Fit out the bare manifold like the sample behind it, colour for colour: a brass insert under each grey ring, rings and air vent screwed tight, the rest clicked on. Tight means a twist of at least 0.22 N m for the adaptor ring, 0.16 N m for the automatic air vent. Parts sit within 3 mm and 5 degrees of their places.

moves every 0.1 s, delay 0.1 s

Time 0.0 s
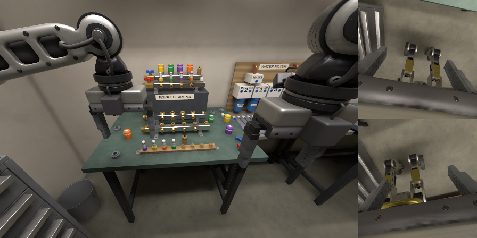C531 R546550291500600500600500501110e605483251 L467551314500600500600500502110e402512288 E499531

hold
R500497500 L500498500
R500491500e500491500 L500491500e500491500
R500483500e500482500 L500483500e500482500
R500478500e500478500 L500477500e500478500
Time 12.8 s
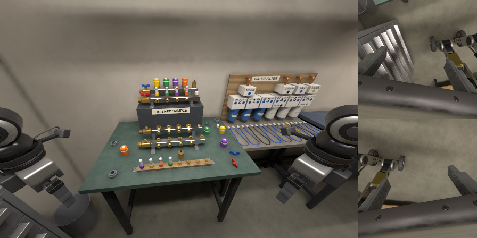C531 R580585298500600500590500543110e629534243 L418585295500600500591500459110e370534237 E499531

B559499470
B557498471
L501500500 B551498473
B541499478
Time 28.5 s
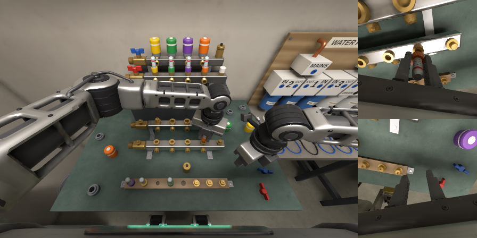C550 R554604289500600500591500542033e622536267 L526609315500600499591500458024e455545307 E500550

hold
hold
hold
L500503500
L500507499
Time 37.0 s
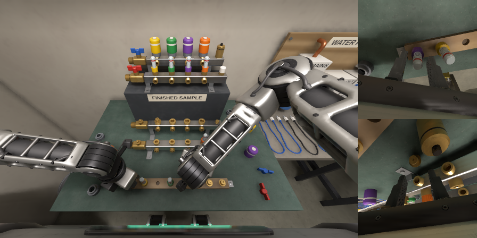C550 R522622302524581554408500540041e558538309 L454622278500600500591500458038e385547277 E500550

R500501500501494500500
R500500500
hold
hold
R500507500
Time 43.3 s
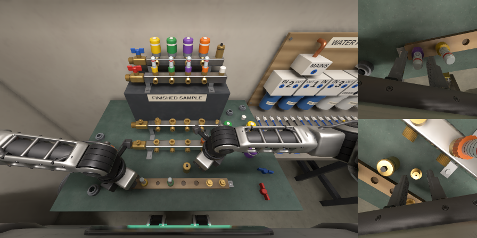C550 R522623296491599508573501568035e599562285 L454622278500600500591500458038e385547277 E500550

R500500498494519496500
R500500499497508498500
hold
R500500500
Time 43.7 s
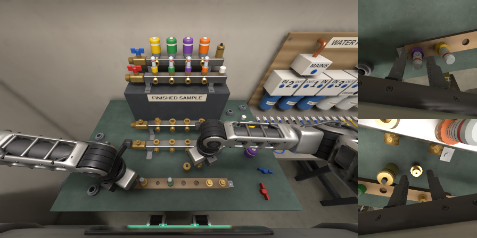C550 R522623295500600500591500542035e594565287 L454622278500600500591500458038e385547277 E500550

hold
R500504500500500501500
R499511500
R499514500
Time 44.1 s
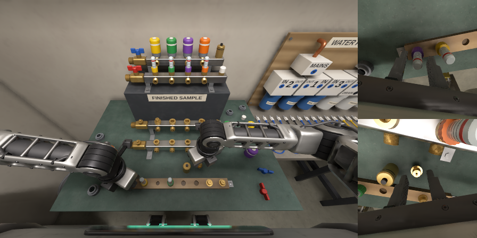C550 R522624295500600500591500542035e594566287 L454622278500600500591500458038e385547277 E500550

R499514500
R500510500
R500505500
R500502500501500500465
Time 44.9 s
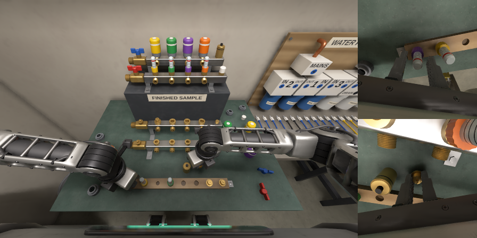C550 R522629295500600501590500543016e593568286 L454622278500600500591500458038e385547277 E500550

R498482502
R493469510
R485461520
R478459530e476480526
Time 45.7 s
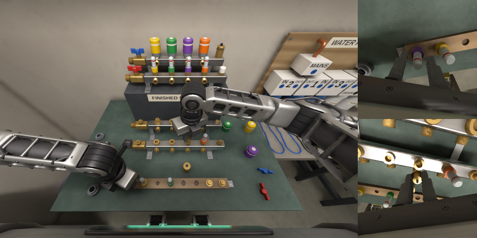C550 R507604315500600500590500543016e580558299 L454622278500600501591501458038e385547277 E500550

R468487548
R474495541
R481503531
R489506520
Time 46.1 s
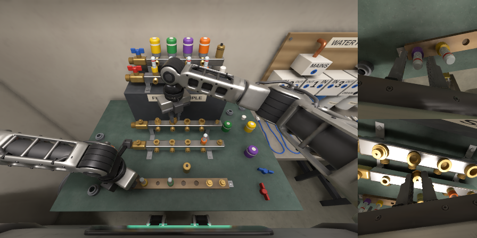C550 R495599334500600500590500543016e562552305 L454622278500600500591501458038e385547277 E500550

hold
hold
hold
hold
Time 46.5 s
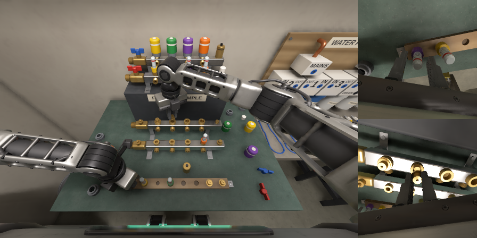C550 R493601338500600501590500543016e558551306 L454622278500600500591500458038e385547277 E500550

R500505501499500500500
R499509501
R499513500
R500515500500500499500
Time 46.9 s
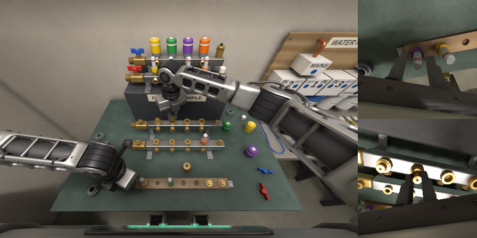C550 R492603338499600500590501543016e557552306 L454622278500600500591500458038e385547277 E500550

R500518500
R500521500
R501520499
hold
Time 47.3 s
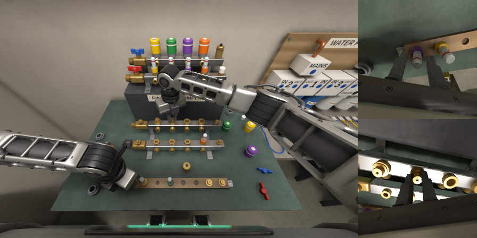C550 R492607339500600500590500543016e556554306 L454622278500600501591501458038e385547277 E500550

R501512499
R501505499
R501501499
R501498499
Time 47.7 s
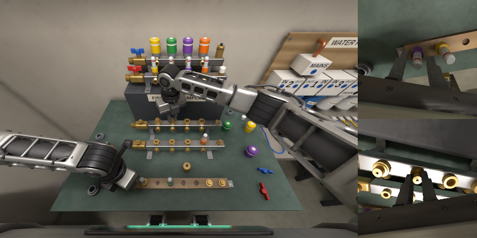C550 R492606338500600500590500543016e557554305 L454622278500600500591500458038e385547277 E500550

hold
hold
R500499500 L500510500
R500500500 L500518500
R500501500 L501514500
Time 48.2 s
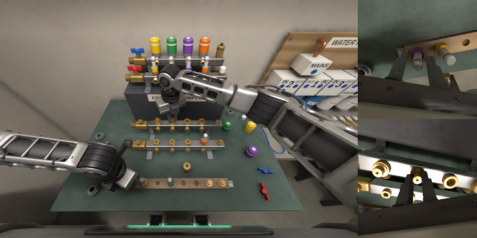C550 R492606338500600500590500543016e557554305 L454624278500600500591501458038e385548277 E500550

R501501499499500500511 L500506500500500500463
hold
hold
hold
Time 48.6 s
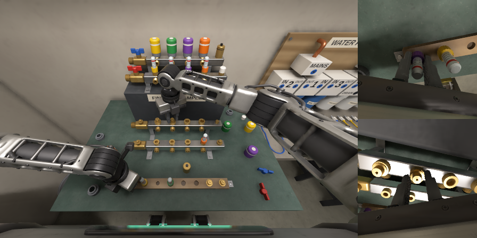C550 R493607338500600499590500543027e557554305 L454628278500600500591500458024e386550277 E500550

R499498500 L500499501
R500488500e502491503 L500491503
R502480497 L502481507
R510486484 L509477516500500500500
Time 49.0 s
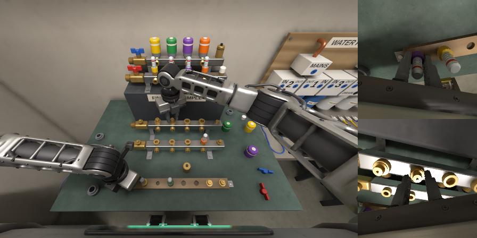C550 R493604338500600499590500543027e557552305 L455626278500600500591500458024e386549277 E500550

R518498470500500500503 L518479524
R527509458 L524482528
R532515449 L527484527
R534519445 L530486526e526495527
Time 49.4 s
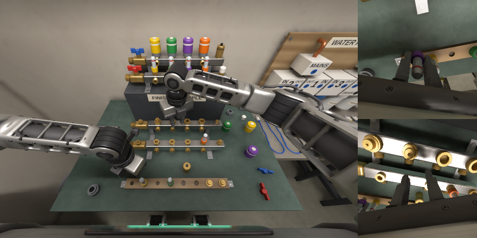C550 R500602326500600500590500543030e568554304 L461617287500600500591500458024e391546284 E500550

R534521445 L531487526e528494526
R534523445 L532489525e530495524
R533523446499500500503 L532490523
R532522447 L533491523
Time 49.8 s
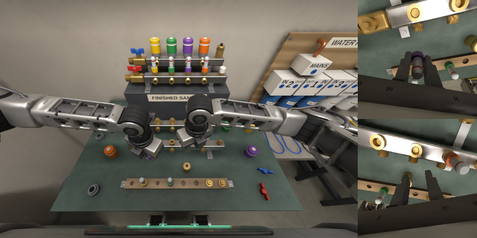C550 R515611302500600500590500543030e586562294 L475611299500600500591500458024e404544296 E500550

R530521451e531507473 L534492522
R524516461e523503478 L535494521
R516511473 L536495520
R508506487 L537498517
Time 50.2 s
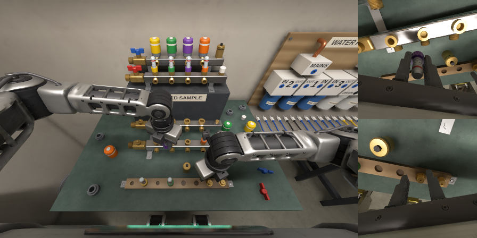C550 R527620281500600500590500543033e600565283 L490608308499600500591500458024e418543303 E500550

L538501515
R500500500 L534504510
L528505506
L516504502
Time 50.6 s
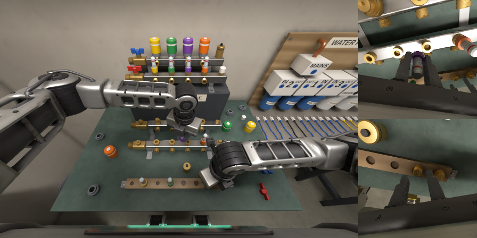C550 R529621278500600499590500543033e602566280 L506608315499600500591501458024e435545307 E500550

hold
hold
hold
L499504501
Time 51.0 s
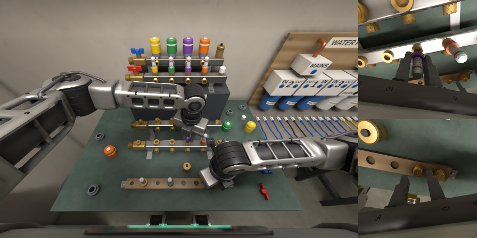C550 R529621278500600499590500543033e602566280 L510609315500600500591500458024e439545307 E500550

L499508501
L499512500
L499514500e500504499
L499514500e500504499
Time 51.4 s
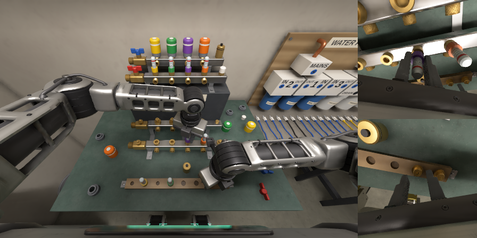C550 R529621278500600499590500543033e602566280 L510612315500600500591500458024e439547307 E500550

L499512500e500504499
L499513500
L499514500
L499510500499500500500
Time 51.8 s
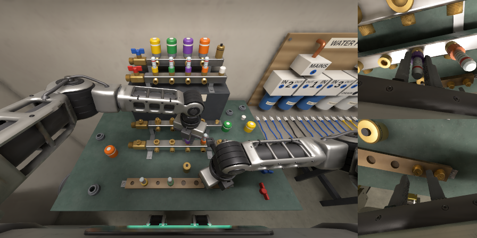C550 R529621278500600500590500543033e602566281 L510614316500600501591500457024e439547308 E500550

L499505500
L499501500
L499499500
L499498500
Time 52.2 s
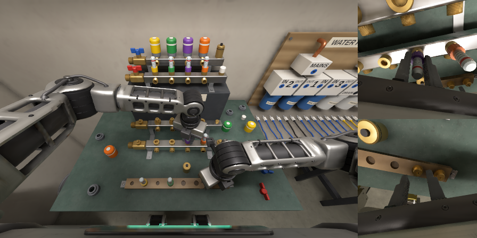C550 R529621278500600499590500543033e601566280 L510614315500600500590500457024e439547307 E500550

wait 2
R500508500501500500500 L499499500
R500515499 L499500500
R501515499
R500512500
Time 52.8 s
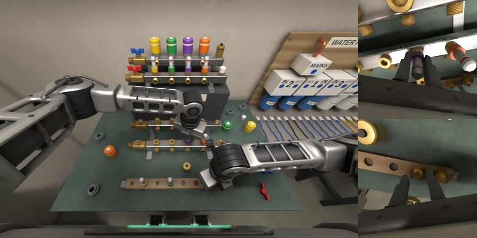C550 R529624278500600500590500543033e602567279 L510614315500600500590500457024e439547307 E500550

R500508500
R500504500500500500467 L499500500500500500510
hold
hold
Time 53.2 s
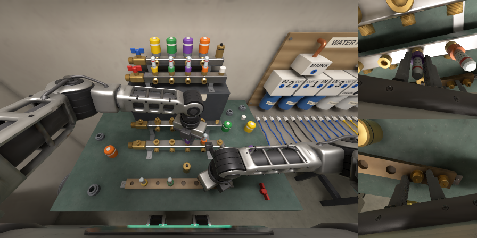C550 R530628278500600500590500543027e602568278 L509614315500600500590500457033e439547307 E500550

hold
L500498500
L500487500
L500475500
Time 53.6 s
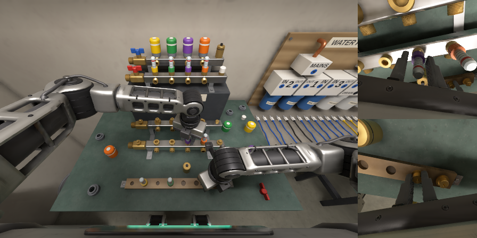C550 R530628278500600500590500543016e602568278 L509613315500600500590500457034e438547307 E500550

L499468499
L497469494
L492483481
L485501467499500500503e485499498
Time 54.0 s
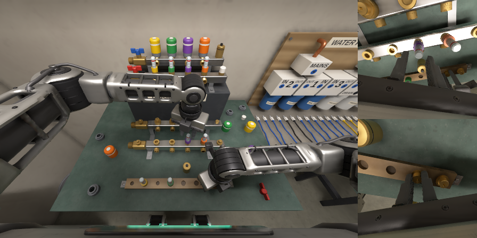C550 R530628278500600500590500543016e602568278 L508600313500600500590500457034e437541308 E500550

L479513455
R500498500 L476519448
R500490501 L476521447
R499479503 L477520451500500500503
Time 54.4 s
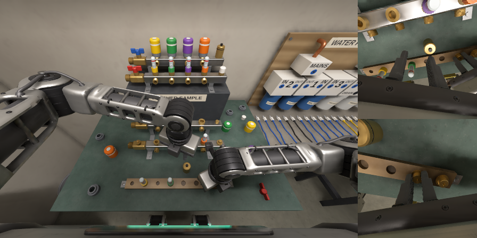C550 R530627278500600500590500543016e602568278 L499606293501600500591499457037e429544306 E500550

R497472509 L482516461
R494470517 L488511473
R492471524 L494505486
R491473527
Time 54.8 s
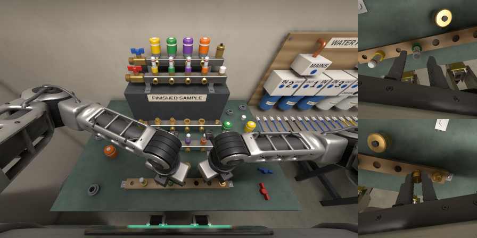C550 R528615283500600500590500543016e601564283 L492612278501600500591499457040e425551303 E500550

R491476529 L500500500
R491478530
R490479531e488485517
R490481532
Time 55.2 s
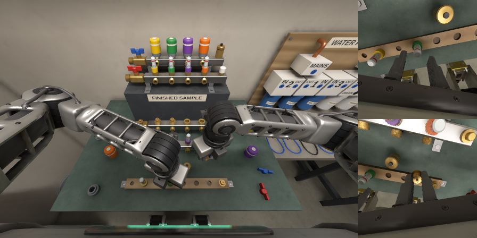C550 R524605296500600500590500543016e596559290 L492612278500600500591500457040e424551303 E500550

R489483534
R489485534
R489487535
R489489536
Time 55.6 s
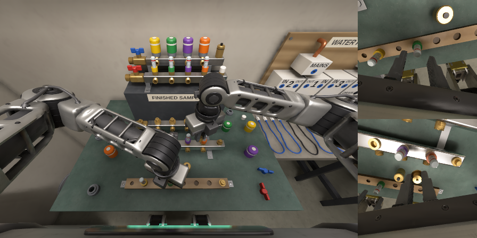C550 R519597311500600500590500543016e590553296 L492612278500600500590500457040e425551303 E500550

R488492536
R488496536
R488503536
R488509534
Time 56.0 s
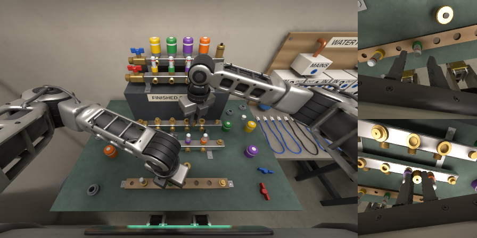C550 R514594327500600499590500543016e582550301 L492612278500600500590500457040e425551303 E500550

R490514527
R493516519
R496511510
hold
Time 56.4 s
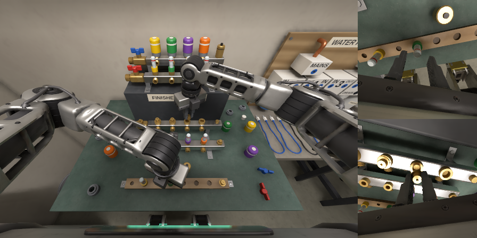C550 R510600337500600500590500543016e574551304 L492612278500600500590500457040e425551303 E500550

hold
hold
R500504500
R499509499
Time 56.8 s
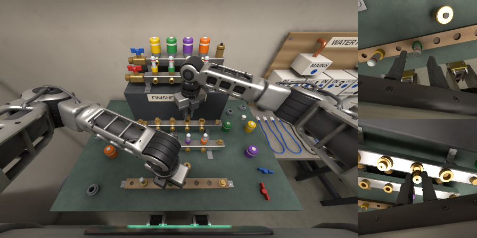C550 R510601338500600500590500543016e573551304 L492612278500600500590500457040e424551303 E500550

R499513499
R500515500
R500517500
R501521499
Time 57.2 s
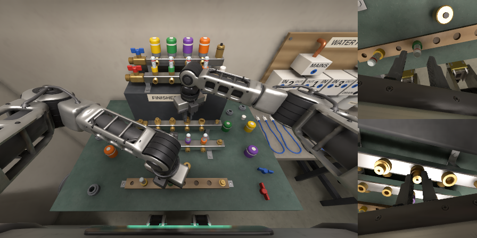C550 R509605338500600501590500543016e573553303 L492612278500600500590500457040e424551304 E500550

R501521499e500505498
R501518499499500499500
R501511499
R501504499
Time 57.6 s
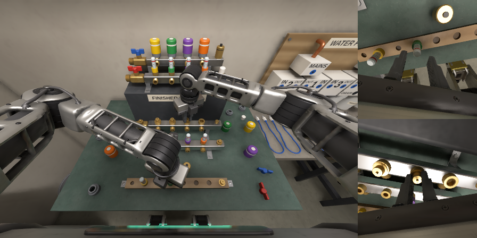C550 R509607338500600501590500543016e573553304 L492613278500600500590500457040e424551304 E500550

R501500499
R501497499
hold
L500500500
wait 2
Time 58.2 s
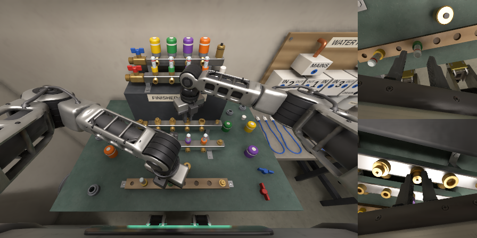C550 R510606338500600501590500543016e573553303 L492612278501600500590499457040e425551303 E500550

R500498499 L500512500
R500500499 L500523500500499501500e502509498
L500529499e503511497
L500528500
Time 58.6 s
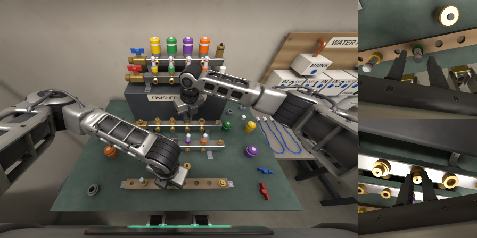C550 R509606338500600501590500543016e573553303 L492619278500600500591500458040e425553303 E500550

L500522500
L500514499
L500508499
R501500499500500500511 L500503500501500500461
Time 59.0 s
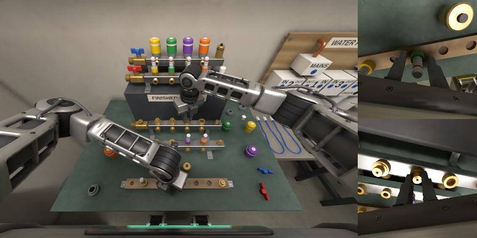C550 R509607338500600501590500543016e573553303 L492628277500600500591500458040e425558301 E500550

hold
L500500500
hold
R500499501 L500498500
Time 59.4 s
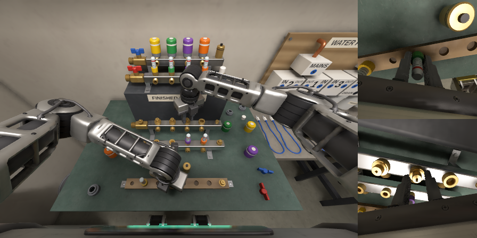C550 R510607337500600501590500543027e573553303 L492628278499600501591501458024e425558301 E500550

R500490500 L500490501
R501480499 L500481505
R507476492 L500474517
R514479483500501500503 L500472530
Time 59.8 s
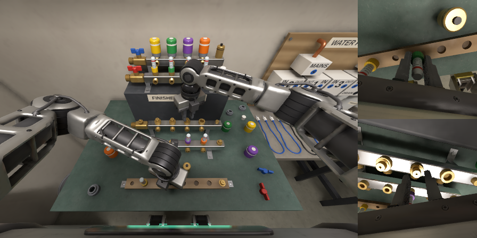C550 R510601337500600501590500543027e574552303 L492622279500600500591501458024e425556302 E500550

R524488470 L500472543
R531497458 L501474552
R533506452 L501480554e496478504
R533513451 L501486551
